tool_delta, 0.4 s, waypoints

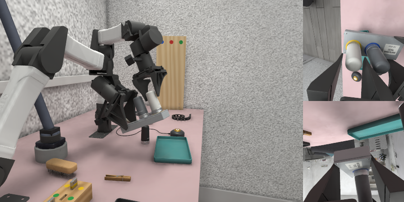R -73 207 678, 76 55 -34, 38 5 92, 64. L 1 100 660, 37 91 -20, -82 42 39, 43. Camera 317, 0 18 98, 100 -2 0

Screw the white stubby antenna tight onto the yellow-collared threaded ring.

R500500500500500500490 L499502499501500518479
